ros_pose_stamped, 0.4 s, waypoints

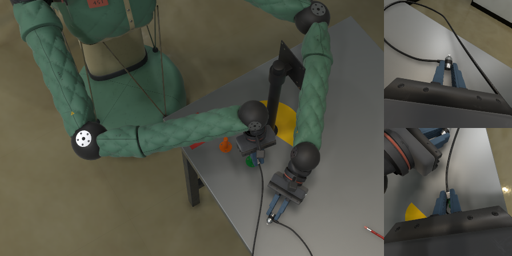R 838 236 85, 28 0 -96, -2 -100 0, 11. L 994 220 17, 42 -65 -63, -84 -54 0, 17. Camera 1498 -179 1842, -43 14 -89, 38 92 -4
right_pose: {position: {x: 0.8377, y: 0.2357, z: 0.0854}, orientation: {x: -0.990, y: 0.010, z: -0.140, w: 0.001}}
right_gripper: {position: 0.0107}
left_pose: {position: {x: 0.9943, y: 0.2198, z: 0.0174}, orientation: {x: 0.791, y: -0.434, z: 0.379, w: 0.206}}
left_gripper: {position: 0.0174}

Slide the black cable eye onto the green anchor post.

right_pose: {position: {x: 0.8406, y: 0.2355, z: 0.0660}, orientation: {x: -0.990, y: 0.010, z: -0.140, w: 0.001}}
right_gripper: {position: 0.0005}
left_pose: {position: {x: 0.9943, y: 0.2197, z: 0.0172}, orientation: {x: 0.791, y: -0.434, z: 0.378, w: 0.206}}
left_gripper: {position: 0.0002}
